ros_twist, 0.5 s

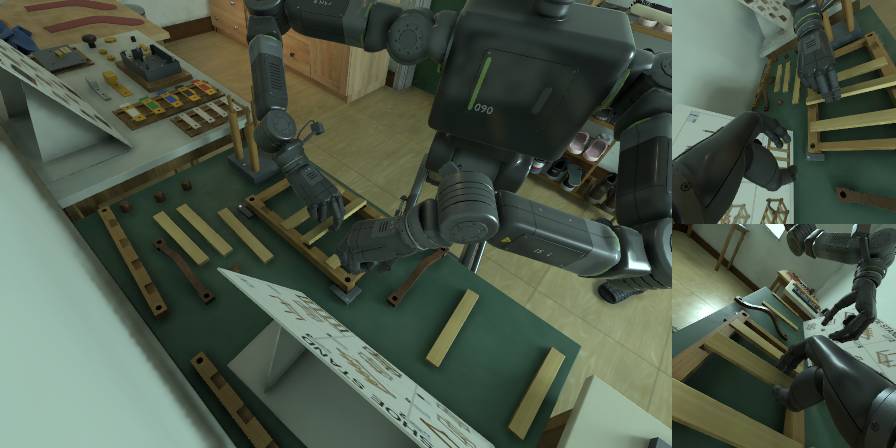R 320 -274 64, 12 24 -96, 33 91 27, 21, tips 15 28 124, 23 64 125, 6 65 125, -10 43 56, -22 42 51. L 444 -147 142, -1 0 -100, -12 99 0, 35, tips 15 -22 124, 24 -72 126, 6 -72 125, -10 -41 66, -21 -39 60. Base. Camera 793 -97 635, -63 -21 -75, -39 92 7

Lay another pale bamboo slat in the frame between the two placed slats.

right_twist: {linear: {x: -0.008, y: 0.005, z: -0.024}, angular: {x: 0.02, y: 0.03, z: 0.00}}
right_gripper: {position: 0.007}
right_thumb: {thumb_x: 0.000, thumb_y: 0.000, thumb_z: 0.000}
right_index: {index_x: 0.000, index_y: 0.000, index_z: 0.000}
right_middle: {middle_x: 0.000, middle_y: 0.000, middle_z: 0.000}
right_ring: {ring_x: 0.000, ring_y: 0.000, ring_z: 0.000}
right_little: {little_x: 0.000, little_y: 0.000, little_z: 0.000}
left_twist: {linear: {x: 0.000, y: 0.000, z: 0.000}, angular: {x: 0.00, y: 0.00, z: 0.00}}
left_gripper: {position: 0.035}
left_thumb: {thumb_x: 0.000, thumb_y: 0.000, thumb_z: 0.000}
left_index: {index_x: 0.000, index_y: 0.000, index_z: 0.000}
left_middle: {middle_x: 0.000, middle_y: 0.000, middle_z: 0.000}
left_ring: {ring_x: 0.000, ring_y: 0.000, ring_z: 0.000}
left_little: {little_x: 0.000, little_y: 0.000, little_z: 0.000}
cmd_vel: {linear: {x: 0.000, y: 0.000}, angular: {z: 0.000}}
